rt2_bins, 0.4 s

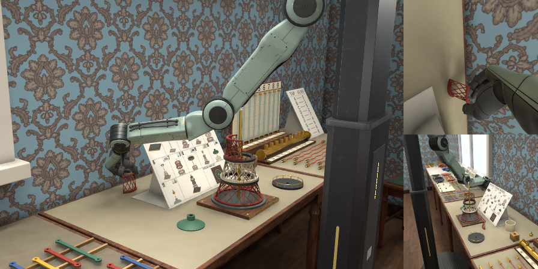R 689 137 841, -2 -78 -63, 96 16 -22, 24, tips 20 35 149, 30 77 150, 8 78 150, -13 48 80. Base. Camera -459 1256 1348, 57 -79 -22, -81 -59 1

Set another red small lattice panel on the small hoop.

0 129 124 116 128 128 128 202 128 128 128 128 128 128 128 128 128 128 128 128 128 128 128
